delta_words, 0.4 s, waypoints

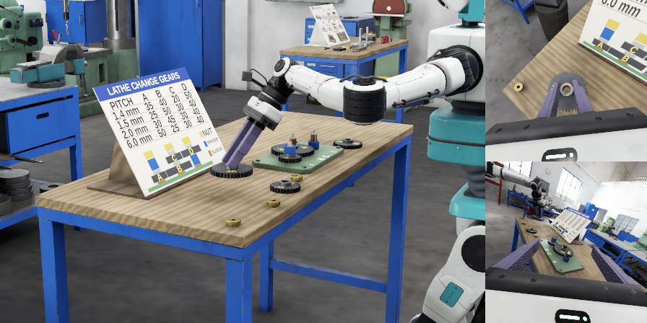R 422 405 2276, -90 7 -44, -44 -22 87, 128. L -27 479 1771, -55 82 -17, -30 0 95, 32. Base. Camera 1441, 0 26 97, 100 0 0

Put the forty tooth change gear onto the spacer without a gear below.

R right 1 L right 68 up 12 away 128 cw 18 close 32
